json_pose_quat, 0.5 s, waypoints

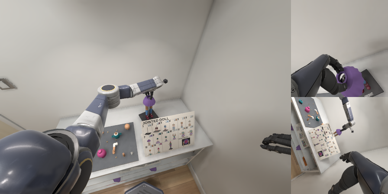R 359 -364 495, 30 -17 -94, 51 86 0, 96, tips 15 -12 123, 21 106 124, 4 106 125, -13 107 122, -28 104 102. L 699 228 293, 0 0 -100, -63 -78 0, 34, tips 15 -12 124, 24 -59 126, 7 -61 126, -10 -43 56, -22 -42 51. Base. Camera 112 29 849, 68 27 -68, 36 -93 0
{"right": {"position": [0.359, -0.364, 0.495], "rotation": [0.168, 0.258, 0.950, -0.043], "gripper": 0.096, "thumb": [0.015, -0.012, 0.123], "index": [0.021, 0.106, 0.124], "middle": [0.004, 0.106, 0.125], "ring": [-0.013, 0.107, 0.122], "little": [-0.028, 0.104, 0.102]}, "left": {"position": [0.699, 0.228, 0.293], "rotation": [0.000, -0.943, 0.334, 0.000], "gripper": 0.034, "thumb": [0.015, -0.012, 0.124], "index": [0.024, -0.059, 0.126], "middle": [0.007, -0.061, 0.126], "ring": [-0.010, -0.043, 0.056], "little": [-0.022, -0.042, 0.051]}, "base": [0.000, 0.000, 0.000]}

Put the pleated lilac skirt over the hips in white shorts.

{"right": {"position": [0.358, -0.364, 0.494]}, "left": {"position": [0.698, 0.228, 0.270], "gripper": 0.019, "thumb": [0.016, -0.028, 0.123], "index": [0.023, -0.052, 0.123], "middle": [0.006, -0.054, 0.123], "ring": [-0.011, -0.043, 0.055], "little": [-0.021, -0.042, 0.051]}}
